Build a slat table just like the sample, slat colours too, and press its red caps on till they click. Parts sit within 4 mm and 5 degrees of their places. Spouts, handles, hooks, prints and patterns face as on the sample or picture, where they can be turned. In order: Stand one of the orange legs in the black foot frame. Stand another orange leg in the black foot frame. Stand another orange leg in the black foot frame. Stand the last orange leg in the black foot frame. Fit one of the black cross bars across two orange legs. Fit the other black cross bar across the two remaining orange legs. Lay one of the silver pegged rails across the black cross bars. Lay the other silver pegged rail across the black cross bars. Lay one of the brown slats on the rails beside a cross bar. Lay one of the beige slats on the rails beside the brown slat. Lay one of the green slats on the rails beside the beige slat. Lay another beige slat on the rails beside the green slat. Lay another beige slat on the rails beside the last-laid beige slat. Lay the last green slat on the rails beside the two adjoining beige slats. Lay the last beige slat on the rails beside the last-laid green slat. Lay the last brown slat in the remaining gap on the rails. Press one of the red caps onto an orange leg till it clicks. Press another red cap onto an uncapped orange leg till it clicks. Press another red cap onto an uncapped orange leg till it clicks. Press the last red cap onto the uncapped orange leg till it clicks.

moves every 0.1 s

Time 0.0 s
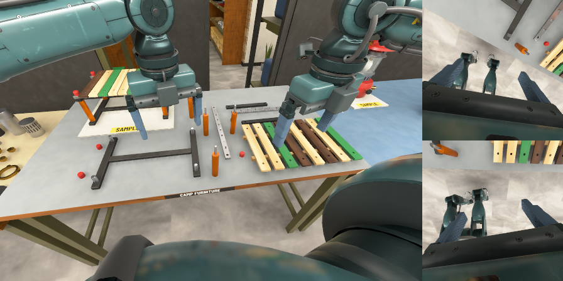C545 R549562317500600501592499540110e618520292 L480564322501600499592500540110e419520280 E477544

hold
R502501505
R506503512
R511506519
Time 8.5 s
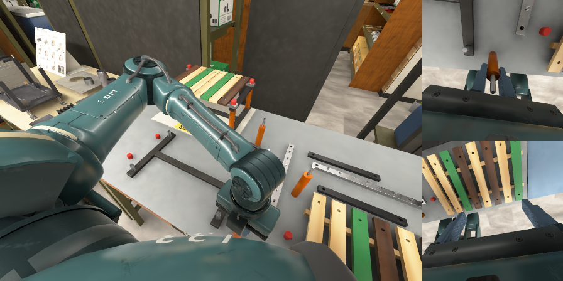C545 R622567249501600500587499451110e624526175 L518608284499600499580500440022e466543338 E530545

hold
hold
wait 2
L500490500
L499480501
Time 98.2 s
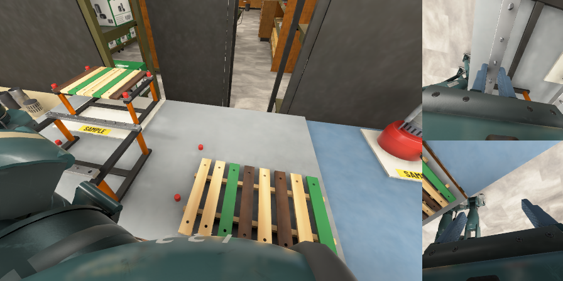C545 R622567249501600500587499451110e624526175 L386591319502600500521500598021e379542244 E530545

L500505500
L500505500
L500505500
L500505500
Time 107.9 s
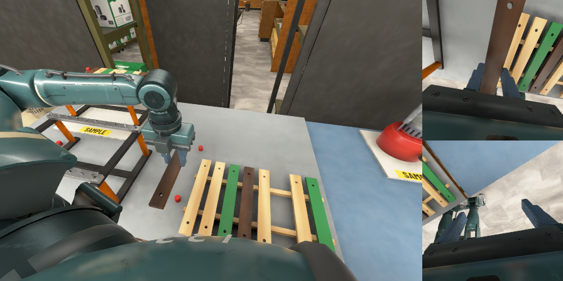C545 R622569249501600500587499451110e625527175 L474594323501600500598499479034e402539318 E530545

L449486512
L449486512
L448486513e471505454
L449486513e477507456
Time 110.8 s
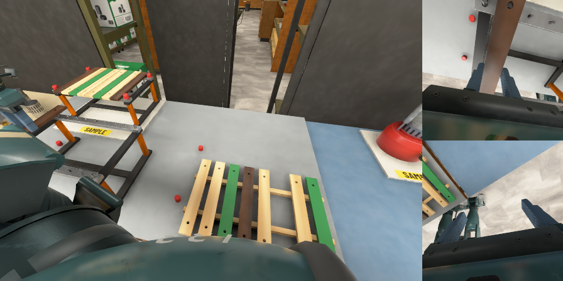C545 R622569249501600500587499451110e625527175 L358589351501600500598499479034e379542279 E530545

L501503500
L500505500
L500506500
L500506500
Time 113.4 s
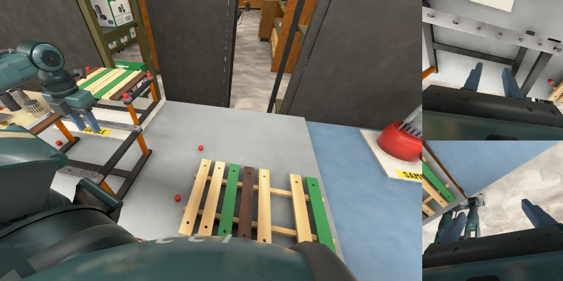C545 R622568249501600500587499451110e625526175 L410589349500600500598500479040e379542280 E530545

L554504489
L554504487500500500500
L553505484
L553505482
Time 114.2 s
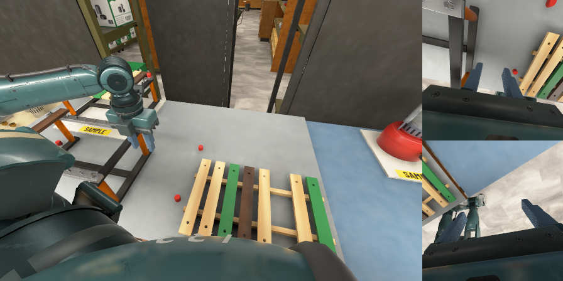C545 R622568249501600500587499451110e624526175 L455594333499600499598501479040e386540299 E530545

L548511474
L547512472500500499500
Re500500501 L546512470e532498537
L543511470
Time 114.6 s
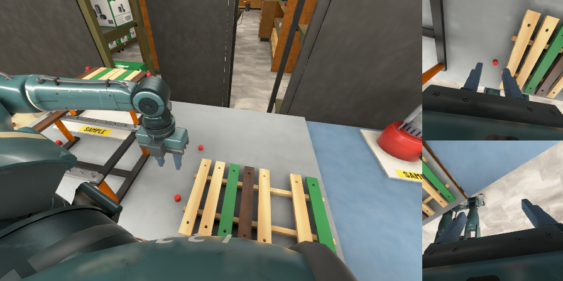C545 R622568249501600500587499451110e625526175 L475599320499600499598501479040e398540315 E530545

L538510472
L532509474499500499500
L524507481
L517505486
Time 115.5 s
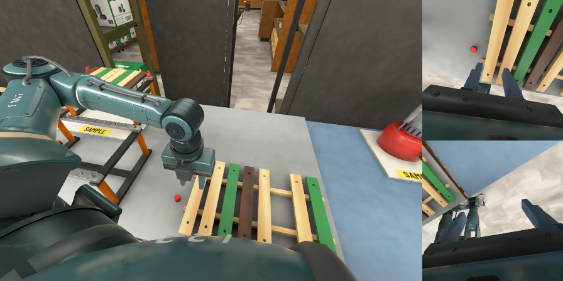C545 R622568249501600500587499451110e625526175 L489603309500600499598500479040e417541329 E530545

L500507503
L501515507
L502524510
L503529512
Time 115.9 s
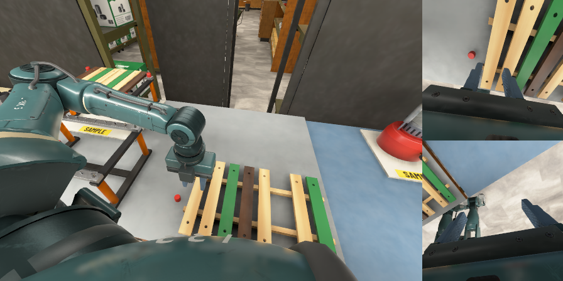C545 R622568249501600500587499451110e625526175 L490611313500600498598500480040e417543329 E530545

L503529512e504507502
L502526510
L502522507
L501519504
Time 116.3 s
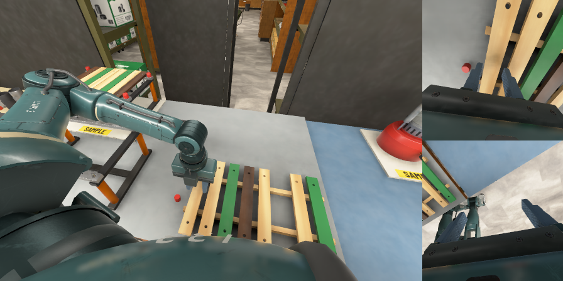C545 R622568249501600500587499451110e625526175 L491620316500600499598500480040e419547330 E530545

L500515502
L500511501
L500505500
hold
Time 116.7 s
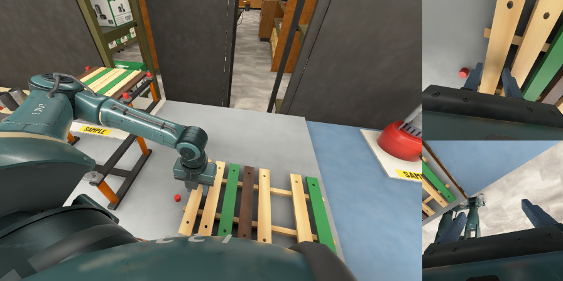C545 R622568249501600500587499451110e624526175 L491625317500600499598500480040e419549330 E530545

hold
hold
L500500500500500500460
hold
hold
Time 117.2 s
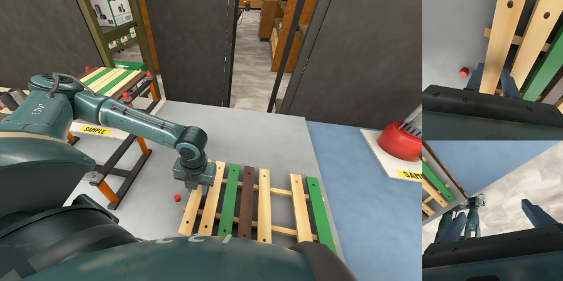C545 R622568249501600500587499451110e625526175 L491625317500600499598500480034e419549330 E530545

hold
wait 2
L500490500
L498479501
L489471503
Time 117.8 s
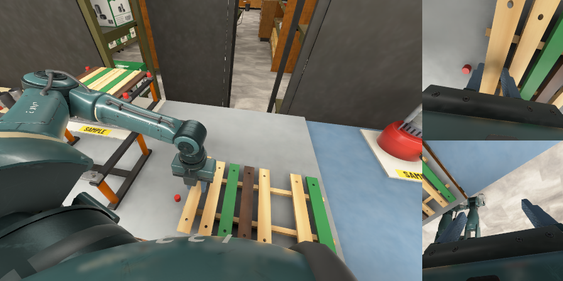C545 R622568249501600500587499451110e624526175 L490619317500600499598500479034e418547329 E530545

L477467506
L465467509
L458469511
L455470512
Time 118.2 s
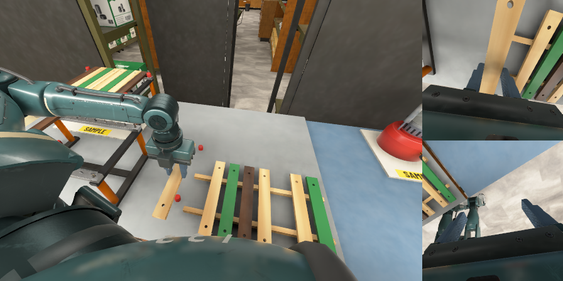C545 R622568249501600500587499451110e625526175 L474605321501600499598499479034e402541318 E530545

L455470512
L455470512
L455471512
L454471512
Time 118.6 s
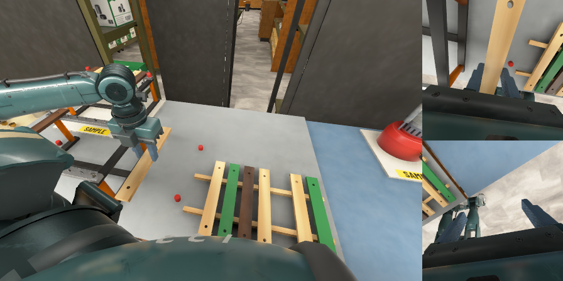C545 R622568249501600500587499451110e625526175 L455592326501600499598499479034e386540299 E530545

L454473512
L452478512e486508464
L450486513e490510468
L448494514
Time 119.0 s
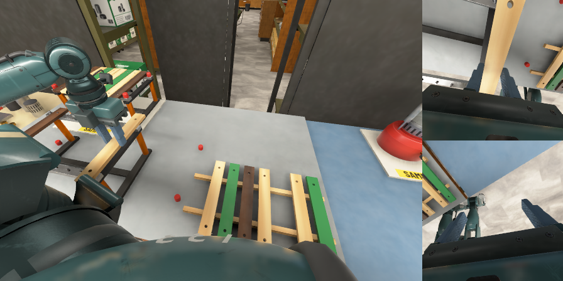C545 R622568249501600500587499451110e624526175 L434584331502600499598498479034e380543282 E530545

L447499514
L446501514
L447500514e497504482
L447500514e498505486
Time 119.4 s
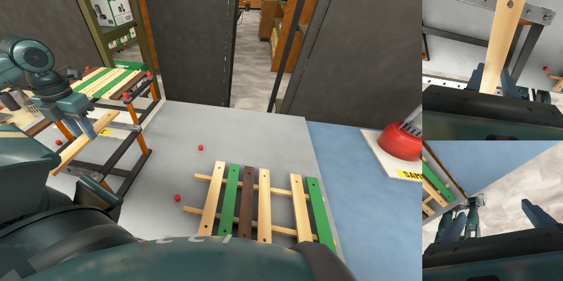C545 R622568249501600500587499451110e625526175 L411584337502600499598498479034e378544272 E530545

L446501514e499502491
L447501514e500500497
L447501514
L447501515
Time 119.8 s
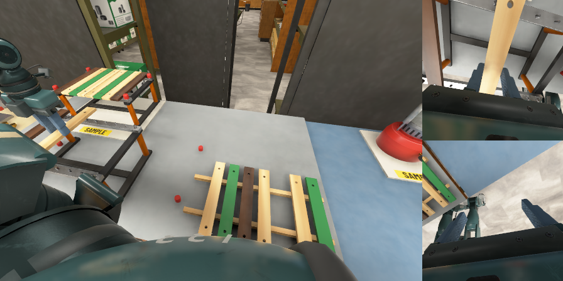C545 R622569249501600500587499451110e625527175 L388586343502600500598498479034e377545269 E530545

L449501515
L454500513
L462502511e502501510
L475507508
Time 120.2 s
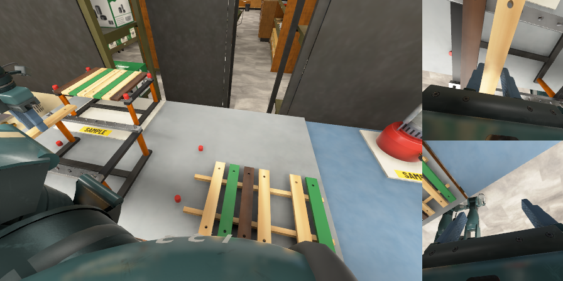C545 R622569249501600500587499451110e625527175 L369586348502600500598498479034e378544273 E530545

L488511505
L496508503
hold
hold
hold
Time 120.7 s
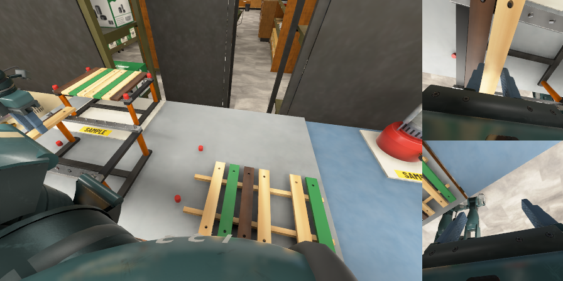C545 R622569249501600500587499451110e625527175 L368589349501600500598499479034e378544274 E530545

hold
L501501500
L500503500
L500504500
L500505500
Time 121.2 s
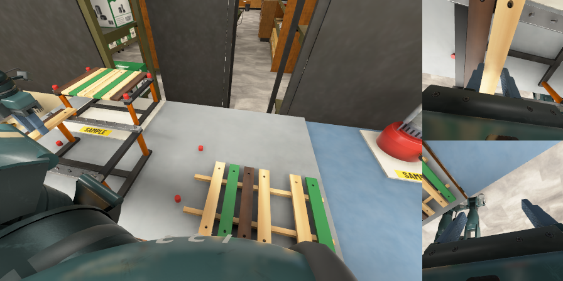C545 R622569249501600500587499451110e625527175 L368590349501600500598499479034e378544274 E530545

L500505500
L500505500
hold
L500501500
L500500500
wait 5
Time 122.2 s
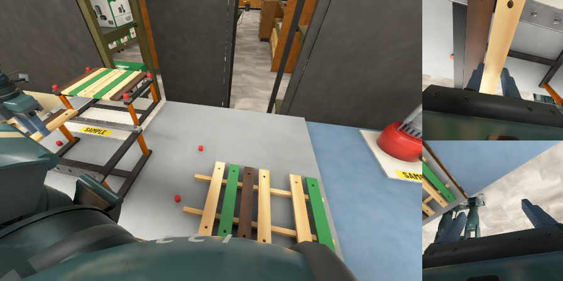C545 R622569249501600500587499451110e625527175 L368592349501600500598499479034e378544274 E530545

L500500500500500500510
L500500500500500500506
hold
hold
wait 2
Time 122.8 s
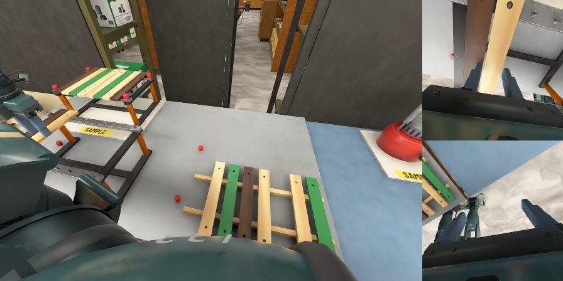C545 R622569249501600500587499451110e625527175 L368592349501600500598499479040e378544274 E530545

L500491500
L503482500
L518483501
L534490501
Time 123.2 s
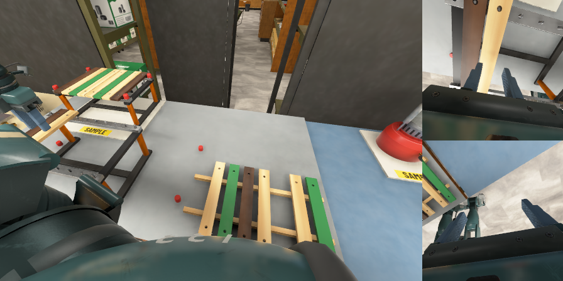C545 R622569249501600500587499451110e625527175 L371587349501600500598499479040e378544275 E530545

L545497500
L550503499
L552505497500500500500e501503504
L553506496
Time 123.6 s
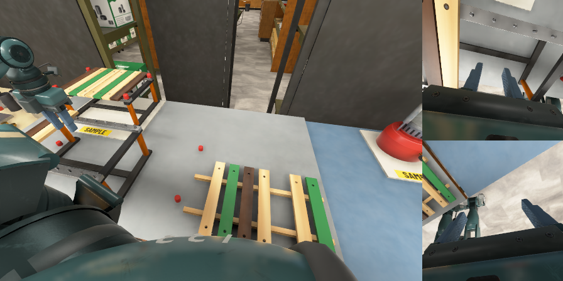C545 R622569249501600500587499451110e625527175 L394587348500600500598500479040e378544275 E530545

L553505495
L552505494
L552505492
L552506491
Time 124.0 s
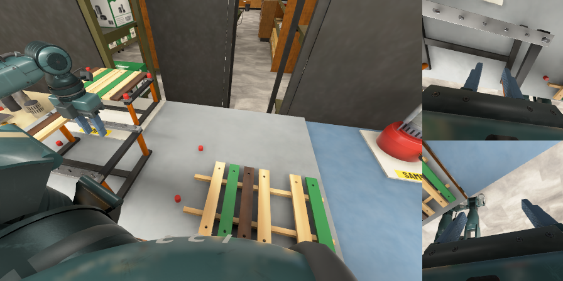C545 R622569249501600500587499451110e625527175 L417589345500600500598500479040e379543279 E530545

L553506490e505501518
L552505488
L551504486
L550506484
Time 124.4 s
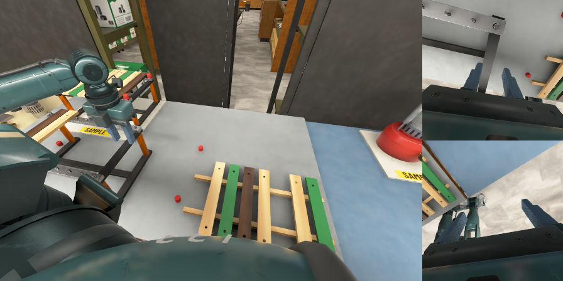C545 R622569249501600500587499451110e625527175 L440592339500600499598500479040e382542289 E530545

L550507484
L550508483
L549509481
L548510479
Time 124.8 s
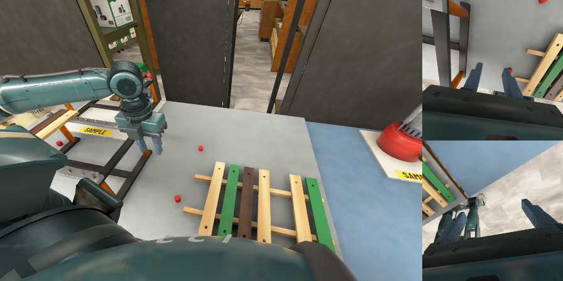C545 R622569249501600500587499451110e625527175 L461596331500600499598500479040e389540303 E530545

L548510478
L547510476
L547510475e539497537
L546510474e544495537
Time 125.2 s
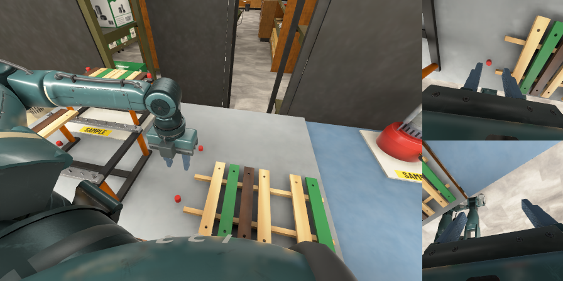C545 R622569249501600500587499451110e625527175 L481600321499600499598500479040e404538320 E530545

L545509473e550499535
L544510471e552504531
L544510470e557505527
L542510470e558504522
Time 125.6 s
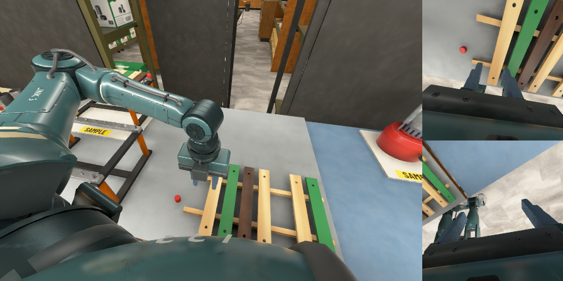C545 R622569249501600500587499451110e625527175 L497604310499600499598501479040e427539334 E530545

L537508473
L530507476
L523505481
L516504487
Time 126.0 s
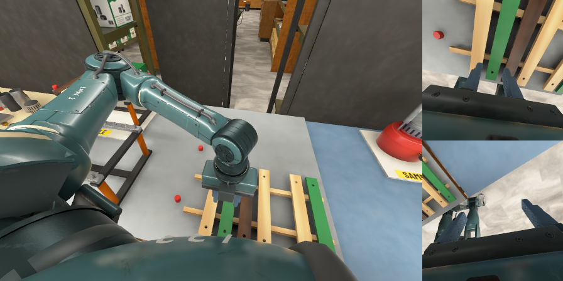C545 R622569249501600500587499451110e625527175 L511607299499600499598501479040e447541339 E530545

L508502493
hold
L500500500
hold
L500501501
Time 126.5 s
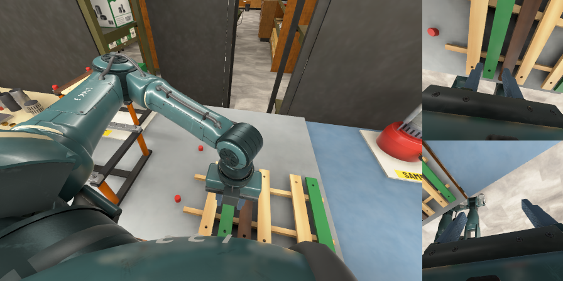C545 R622569249501600500587499451110e625527175 L513607298499600499598501479040e451542339 E530545

L501506506
L503512512
L504518518
L504522522
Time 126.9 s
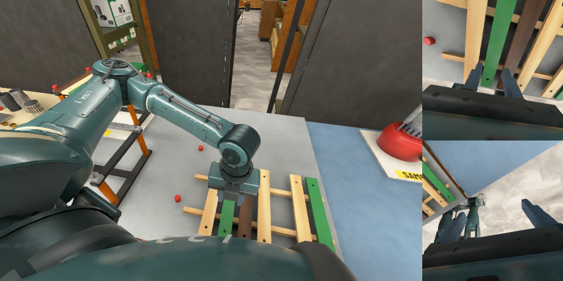C545 R622569249501600500587499451110e625527175 L514613304499600499598501479040e449544339 E530545

L504522521
L504521519
L503520514
L502517509e499505500
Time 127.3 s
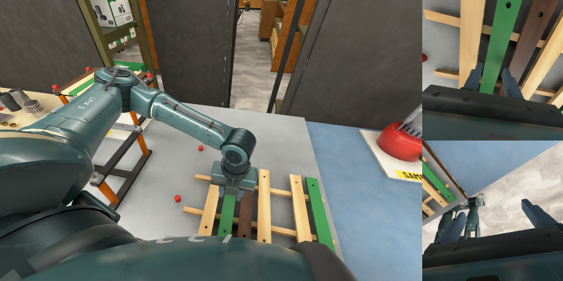C545 R622569249501600500587499451110e625527175 L516622311499600499598501480040e448549338 E530545

L501514503500500499500e500503500
L501510501
L500506500
hold
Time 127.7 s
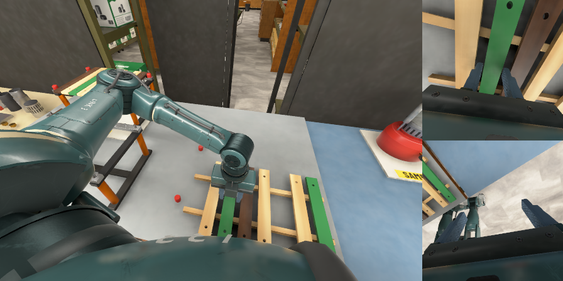C545 R622569249501600500587499451110e625527175 L516626311500600499598500480040e448550338 E530545

hold
hold
L500499500500500500460
hold
hold
